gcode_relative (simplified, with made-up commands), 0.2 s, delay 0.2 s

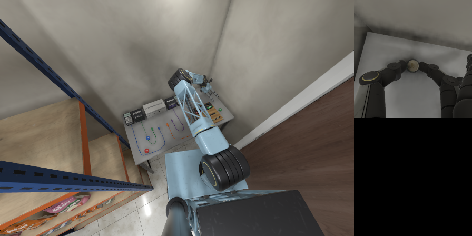R 892 -291 841, 19 -49 -85, -90 -42 4, 22, tips 0 -25 175, 30 116 164, 0 20 177, -30 113 167. Base. Camera 8 193 1826, 52 -7 -85, -14 -99 0

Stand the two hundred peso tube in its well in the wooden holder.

G91 G1 X-12.5 Y3.9 Z13.6 A0.0 B0.0 C1.0 S7.4
M100 (index) 0.0 -4.5 2.8
M100 (middle) 0.0 -1.1 -0.4
M100 (ring) 0.0 -1.2 0.5
